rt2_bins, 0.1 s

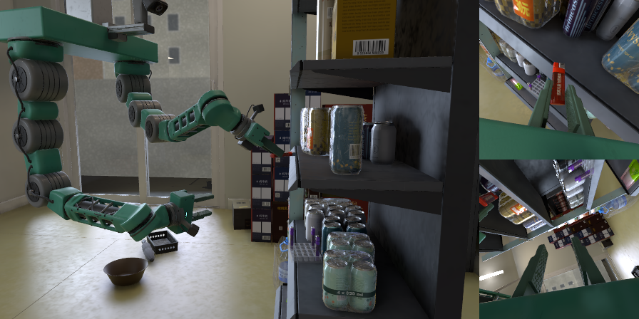R 472 -93 207, 43 90 -1, -18 8 -98, 44. L 675 -36 360, 64 52 -57, 63 -77 0, 23. Base. Camera 881 -1083 497, -30 94 -14, 95 30 -1

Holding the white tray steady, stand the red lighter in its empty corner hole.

0 128 128 128 128 128 128 147 127 131 134 139 120 119 255 128 128 128
